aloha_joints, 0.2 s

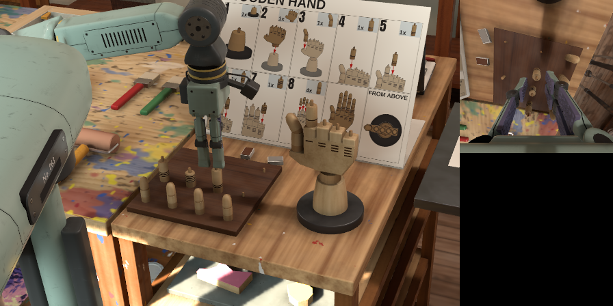R joints -20 103 74 112 71 100 3, 563 -267 96, 0 0 -100, -99 14 0, 33. Torso joints 618. Base. Camera -573 -428 799, 84 10 -53, 8 -100 -6
[-0.351, 1.805, 1.284, 1.959, 1.243, 1.737, 0.044, 0.28, 0.618, 0.000, 0.000, 0.000]

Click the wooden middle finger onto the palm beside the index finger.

[-0.352, 1.788, 1.310, 1.977, 1.267, 1.716, 0.038, 0.28, 0.618, 0.000, 0.000, 0.000]
